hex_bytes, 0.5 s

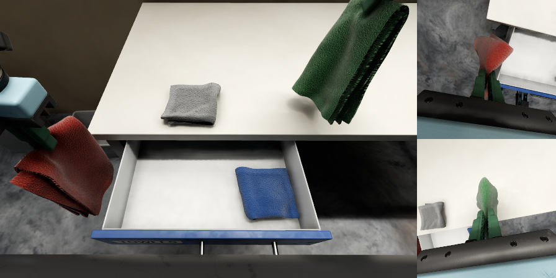R 277 143 367, -1 93 37, 100 0 1, 8. L -283 282 184, -5 100 0, 100 5 -1, 8. Base. Head 0 56. Camera 1206, 0 83 56, 100 0 0

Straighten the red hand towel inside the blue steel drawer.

800800800800800800F6A7F686B82383A800800F61800800800800800
